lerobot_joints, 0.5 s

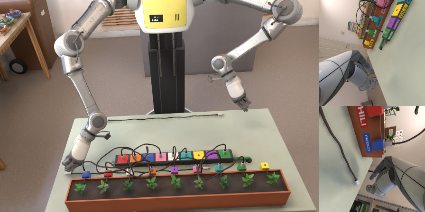R joints 70 43 -123 70 26 -58 80, 751 -447 64, 0 -73 -68, 100 -1 0, 8, tips 16 33 134, 17 68 135, 7 47 80, -11 43 71. L joints 74 62 -124 129 14 -89 100, 514 346 135, 0 58 -82, -100 0 0, 9, tips 16 -33 134, 17 -68 136, 7 -48 80, -11 -44 71. Torso joints 802. Base. Camera 1483 -14 995, -76 -3 -65, 1 100 -6
{"right_j1.pos": 69.9, "right_j2.pos": 43.2, "right_j3.pos": -122.7, "right_j4.pos": 69.6, "right_j5.pos": 26.4, "right_j6.pos": -58.2, "right_j7.pos": 79.6, "right_grip.pos": 7, "right_thumb_x.pos": 15.8, "right_thumb_y.pos": 33.5, "right_thumb_z.pos": 133.9, "right_index_x.pos": 16.8, "right_index_y.pos": 68.1, "right_index_z.pos": 135.0, "right_middle_x.pos": 7.2, "right_middle_y.pos": 46.6, "right_middle_z.pos": 80.1, "right_ring_x.pos": -10.5, "right_ring_y.pos": 43.4, "right_ring_z.pos": 71.1, "left_j1.pos": 73.8, "left_j2.pos": 61.9, "left_j3.pos": -124.5, "left_j4.pos": 129.0, "left_j5.pos": 14.3, "left_j6.pos": -88.6, "left_j7.pos": 100.0, "left_grip.pos": 8, "left_thumb_x.pos": 15.7, "left_thumb_y.pos": -33.1, "left_thumb_z.pos": 134.1, "left_index_x.pos": 16.7, "left_index_y.pos": -68.3, "left_index_z.pos": 135.6, "left_middle_x.pos": 6.7, "left_middle_y.pos": -47.5, "left_middle_z.pos": 80.0, "left_ring_x.pos": -10.9, "left_ring_y.pos": -43.5, "left_ring_z.pos": 71.3, "t1.pos": 802.2, "forward.pos": 0.0, "left.pos": 0.0, "turn_left.pos": 0.0}

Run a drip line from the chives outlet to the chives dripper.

{"right_j1.pos": 60.9, "right_j2.pos": 29.5, "right_j3.pos": -124.1, "right_j4.pos": 47.6, "right_j5.pos": 26.6, "right_j6.pos": -63.6, "right_j7.pos": 73.2, "right_grip.pos": 7, "right_thumb_x.pos": 16.0, "right_thumb_y.pos": 33.2, "right_thumb_z.pos": 133.9, "right_index_x.pos": 16.2, "right_index_y.pos": 67.5, "right_index_z.pos": 135.3, "right_middle_x.pos": 7.1, "right_middle_y.pos": 46.6, "right_middle_z.pos": 80.3, "right_ring_x.pos": -10.5, "right_ring_y.pos": 43.5, "right_ring_z.pos": 71.8, "left_j1.pos": 73.7, "left_j2.pos": 61.8, "left_j3.pos": -124.5, "left_j4.pos": 128.9, "left_j5.pos": 14.2, "left_j6.pos": -88.7, "left_j7.pos": 100.1, "left_grip.pos": 9, "left_thumb_x.pos": 15.5, "left_thumb_y.pos": -33.2, "left_thumb_z.pos": 134.1, "left_index_x.pos": 16.6, "left_index_y.pos": -68.5, "left_index_z.pos": 135.6, "left_middle_x.pos": 6.6, "left_middle_y.pos": -47.4, "left_middle_z.pos": 79.9, "left_ring_x.pos": -11.0, "left_ring_y.pos": -42.9, "left_ring_z.pos": 70.9, "t1.pos": 803.1, "forward.pos": 0.1, "left.pos": 0.1, "turn_left.pos": 0.0}
